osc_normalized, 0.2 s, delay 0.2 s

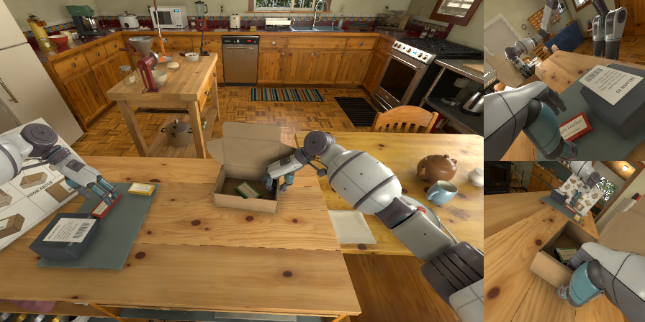R 710 -45 27, -1 0 -100, -4 100 0, 3, tips 21 47 152, 29 71 154, 5 70 151. L 547 594 64, 1 -3 -100, 7 100 -3, 74, tips 22 -11 153, 30 -105 155, 6 -105 154. Base. Head 9 41. Camera 165 13 647, 74 11 -66, 15 -99 0

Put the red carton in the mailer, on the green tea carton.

[0.000, 0.000, 0.000, 0.000, 0.000, 0.000, 1.00, 0.000, 0.000, 0.000, 0.000, 0.000, 0.000, 0.000, 0.000, 0.000, -0.003, -0.005, -0.060, 0.000, 0.000, 0.000, -0.24, 0.000, 0.000, 0.000, 0.000, 0.000, 0.000, 0.000, 0.000, 0.000, 0.000, 0.000, 0.000, 0.000, 0.000]
